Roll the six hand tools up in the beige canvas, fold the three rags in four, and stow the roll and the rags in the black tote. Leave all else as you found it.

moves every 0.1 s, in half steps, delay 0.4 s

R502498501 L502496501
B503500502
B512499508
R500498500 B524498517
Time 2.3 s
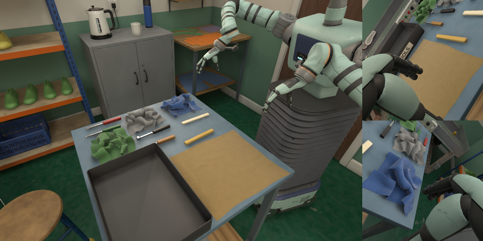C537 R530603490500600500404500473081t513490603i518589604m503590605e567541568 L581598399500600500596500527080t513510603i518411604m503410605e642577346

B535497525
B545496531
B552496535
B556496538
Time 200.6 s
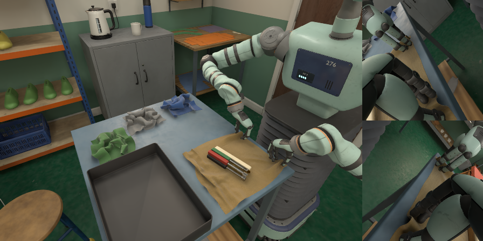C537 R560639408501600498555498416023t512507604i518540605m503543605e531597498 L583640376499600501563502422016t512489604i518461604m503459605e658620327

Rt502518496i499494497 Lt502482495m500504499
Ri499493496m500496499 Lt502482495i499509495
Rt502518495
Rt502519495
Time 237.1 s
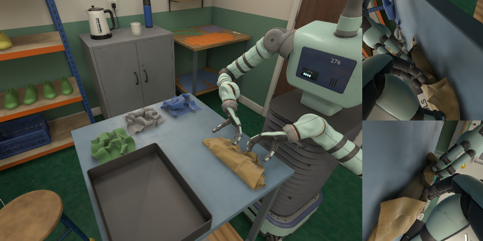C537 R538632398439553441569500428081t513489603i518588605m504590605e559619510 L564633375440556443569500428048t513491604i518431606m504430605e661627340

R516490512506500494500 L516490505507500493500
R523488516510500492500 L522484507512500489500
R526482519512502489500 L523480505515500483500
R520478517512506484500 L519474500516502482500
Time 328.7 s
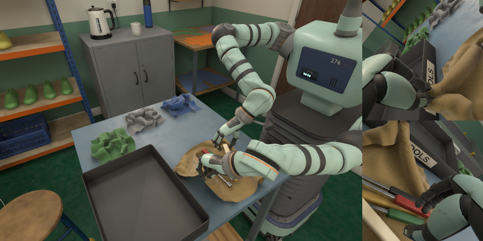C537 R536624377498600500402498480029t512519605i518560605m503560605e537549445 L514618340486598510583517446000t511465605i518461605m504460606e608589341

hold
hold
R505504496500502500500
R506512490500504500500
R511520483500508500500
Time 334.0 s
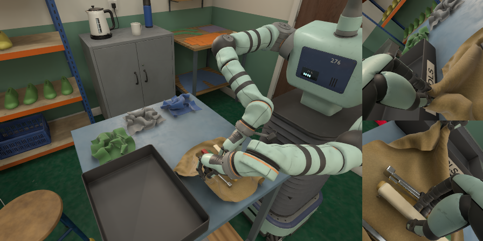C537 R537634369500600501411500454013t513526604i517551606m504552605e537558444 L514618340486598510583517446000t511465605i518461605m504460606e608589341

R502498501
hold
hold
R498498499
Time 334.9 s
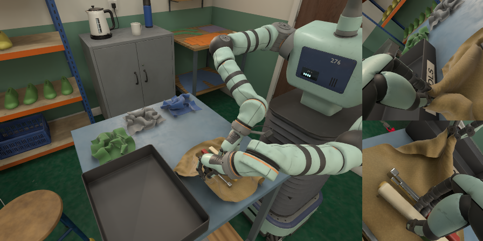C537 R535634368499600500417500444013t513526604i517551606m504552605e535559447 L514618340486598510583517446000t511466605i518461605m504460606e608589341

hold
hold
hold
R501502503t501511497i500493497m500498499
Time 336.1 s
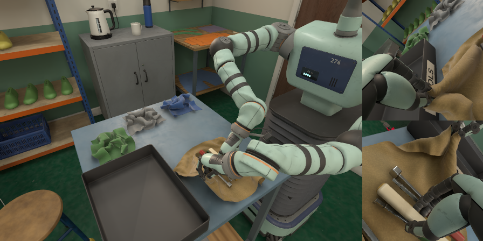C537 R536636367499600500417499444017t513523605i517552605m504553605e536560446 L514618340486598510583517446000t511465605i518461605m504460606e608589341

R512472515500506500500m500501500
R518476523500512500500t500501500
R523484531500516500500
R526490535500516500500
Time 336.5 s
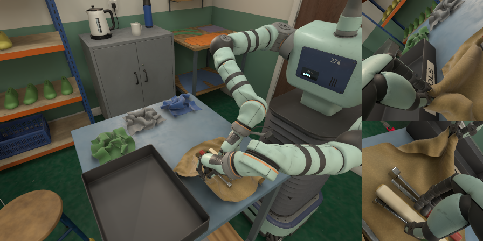C537 R536634368499600500417500444021t513522605i517555605m504555605e536559446 L514618340486598510583517446000t511466605i518461605m504460606e608589341

R525492532501514498500
R520492524501512498500
R514494518500510500500
R508494510
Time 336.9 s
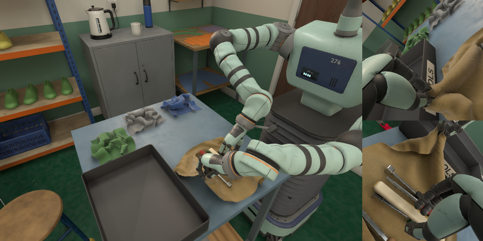C537 R539630372499600500413499451022t513522605i517556605m504556605e535555448 L514618340486598510583517446000t511466605i518461605m504460606e608589341

R504496505
hold
hold
hold
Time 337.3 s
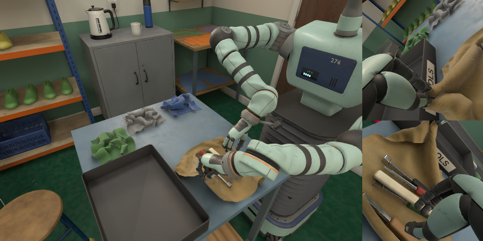C537 R543629378500600500409500459021t513522605i517556605m504556605e535552448 L514618340486598510583517446000t511466605i518461605m504460606e608589341

R502504501
R500512500
R499520502500502500500
R501522503
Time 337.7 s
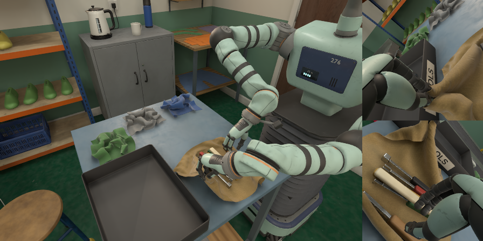C537 R544629378500600500409500459021t513523605i517556605m504556605e535552448 L514618340486598510583517446000t511466605i518461605m504460606e608589341

R501520503500502500500
R501516503
R504510505500502500500
R507506504
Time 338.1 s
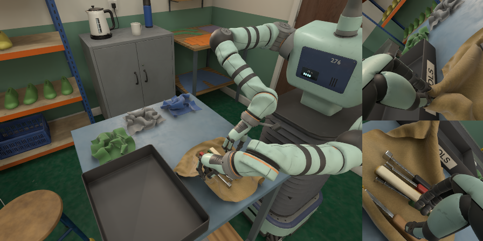C537 R543632378500600500408500460021t513523605i517556605m504556605e535554448 L514618340486598510583517446000t511465605i518461605m504460606e608589341

R507506504
R507506504
R505506503
R503506502
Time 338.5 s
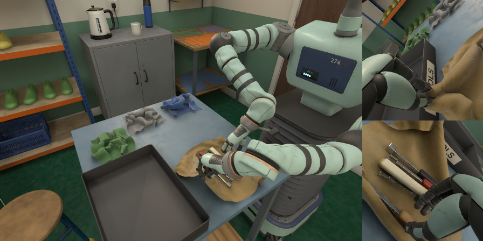C537 R543636378500600500408500461021t513523605i517556605m504556605e535557447 L514618340486598510583517446000t511465605i518461605m504460606e608589341

R502504501
hold
hold
hold
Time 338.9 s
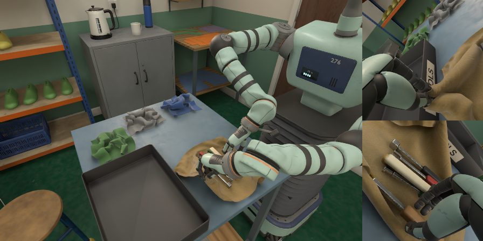C537 R544638379500600500408500461021t513523605i517556605m504556605e536559447 L514618340486598510583517446000t511465605i518461605m504460606e608589341

Rt500499500
hold
hold
hold
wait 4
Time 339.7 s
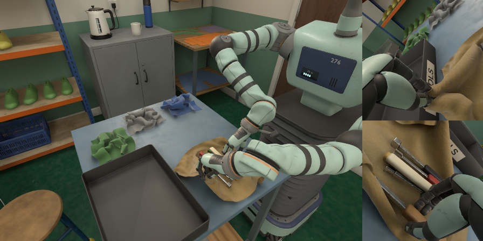C537 R544639379500600500408500461021t513523605i517556605m504556605e536559446 L514618340486598510583517446000t511465605i518461605m504460606e608589341

hold
Rt500504500i500496500m500497500
Rt500505500i500495500m500496500
Rt500505500i500494500m500496500
Rt500505500i500494500m500496500
Rt500502499i500497499m499500500
Rt501511497i500492497m500497499
Rt502519494i499488496m500494498
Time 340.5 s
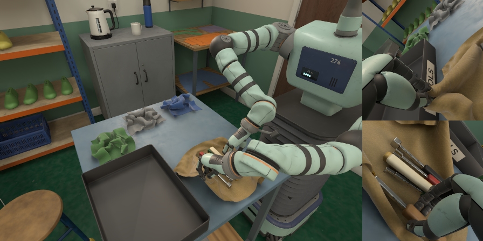C537 R544639379500600500408500461015t513526605i517553606m504553605e536559446 L514618340486598510583517446000t511465605i518461605m504460606e608589341

Rt502521492i499486495m500493497
hold
hold
hold
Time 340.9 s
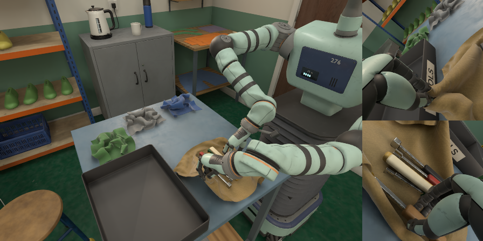C537 R544639379500600500408500461012t513527605i518551606m504552605e536559446 L514618340486598510583517446000t511465605i518461605m504460606e608589341

hold
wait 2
R496492500e502492497
R489486495e500490500
R483478494500498500500
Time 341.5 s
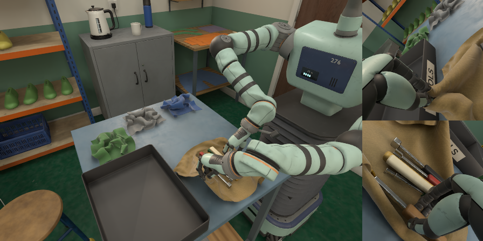C537 R544639379500600500408500461011t513528604i517551606m503552605e536559446 L514618340486598510583517446000t511465605i518461605m504460606e608589341

R478474493500494500500
R476472492500488500500
R475472494499484502500
R472478492499484502500
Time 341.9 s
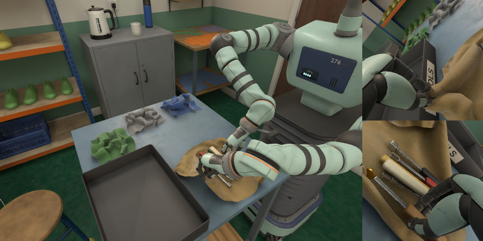C537 R543637378500600500408500461011t513528604i517551606m503552605e536558446 L514618340486598510583517446000t510465605i518461605m504460606e608589341

R470484488500486500500
R468490487500486500500
R468496487500486500500
R468498487500486500500
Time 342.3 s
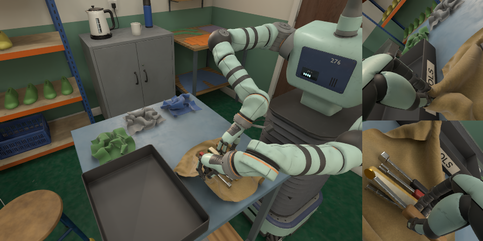C537 R537632376500600500412500453011t513528604i517551606m503552605e534555450 L514618340486598510583517446000t510465605i518461604m504460606e608589341

R471498486499488502500
R479496489497490501500
R485496493498492499500
hold
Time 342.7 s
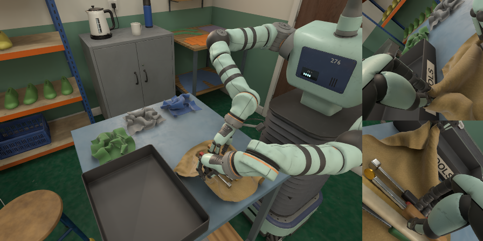C537 R529631373500600501418500443011t513528604i517551606m503552605e533556453 L514618340486598510583517446000t510465605i518461604m504460606e608589341

hold
R502496501
hold
R502498501
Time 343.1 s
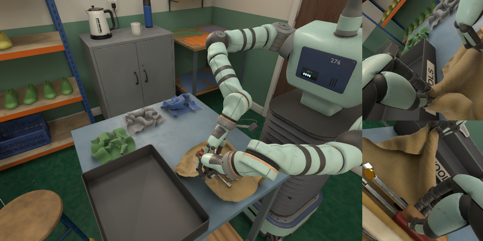C537 R524631371500600500422500438011t513528604i517551606m503552605e532558454 L514618340486598510583517446000t510465605i518461604m504460606e608589341

R502506501
R503512502
R503514502
R502512501
R502508501
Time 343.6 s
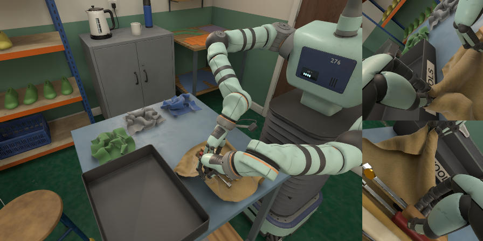C537 R524631370500600500422500438011t513528604i517551606m503552605e532558454 L514618340486598510583517446000t510465605i518461604m504460606e608589341

R501506503
hold
R501502503
hold
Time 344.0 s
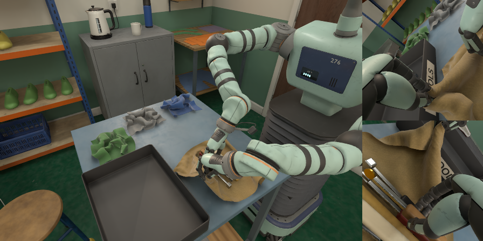C537 R525635370500600500422500438011t513528604i517551606m503552605e533561453 L514618340486598510583517446000t510465605i518461604m504460606e608589341

hold
Rt502518493i500487495m501494498
Rt501508497i500494498m500497499
Rt500499500i500501500m499500500
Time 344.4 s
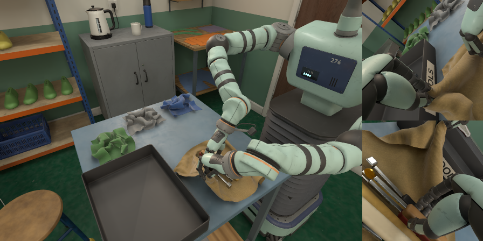C537 R525635370500600500422500438011t513528604i517551606m503551605e533561453 L514618341486598510583517446000t510465605i518461604m504460606e608589341

Rm500501500
Rt500499500i500502500m500502500
Rt500499500i500502500m500503500
Rt500498500i499504500m500504500
Rt500498500i499504500m500502500
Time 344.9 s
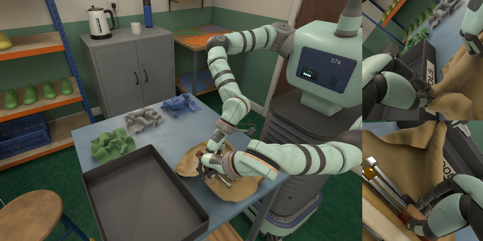C537 R524635370500600500422500438014t513526604i517552606m503552605e533561453 L514618341486598510583517446000t510465605i518461604m504460606e608589341

Ri499504500m500499500
Ri500503500m500499500
hold
R502492501
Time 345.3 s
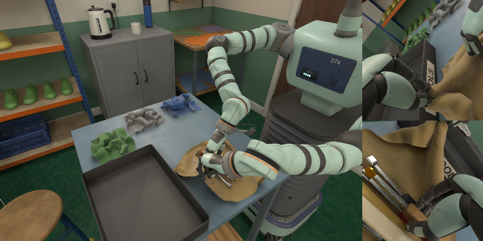C537 R524635371500600500422500438018t513524605i517554605m503555605e533561453 L514618341486598510583517446000t510465605i518461604m504460606e608589341

R502482501
R505474503
R512470507499502502500i501499500m500501500e500476500
R525472513498504503500
R535478519498504503500
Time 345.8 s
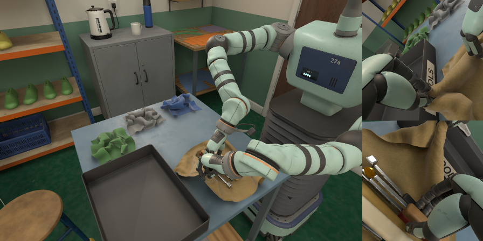C537 R524635371500600500422500438020t513523605i517557605m503555605e532561453 L514618340486598510583517446000t510465605i518461604m504460606e608589341

R541484525497506505500i500499500
R542486526497508505500
R545486526497506505500
R545488526497506505500
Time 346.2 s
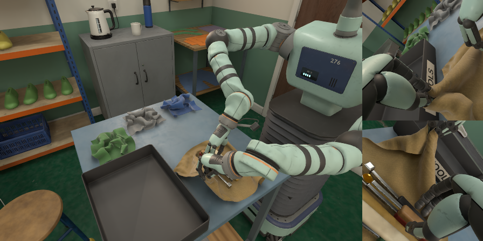C537 R527630372499600499421498439021t513523605i517556605m503555605e532556454 L514618341486598510583517446000t510465605i518461604m504460606e608590341

R542488524498506503500
R538488522500506504500
R531490519500506504500
R522492514
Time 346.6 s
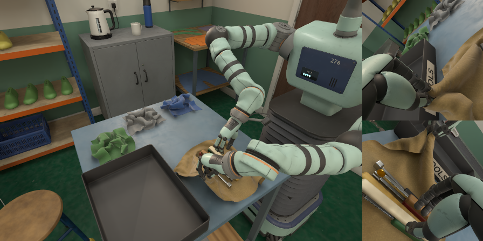C537 R536627377495600496418493443020t513523605i517556605m503555605e532553456 L514618341486598510583517446000t510465605i518461604m504460606e608589341

R515496507
R505498503500500500500
hold
R502496501
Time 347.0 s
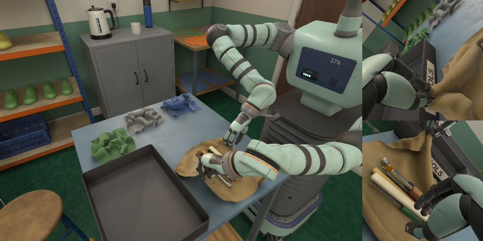C537 R543625382491599495416490447020t513523605i517556605m503555605e533551454 L514618340486598510583517446000t510465605i518461604m504460606e608589341

hold
L502502501498500503500
L500510500495498504500
L500520500493498507500
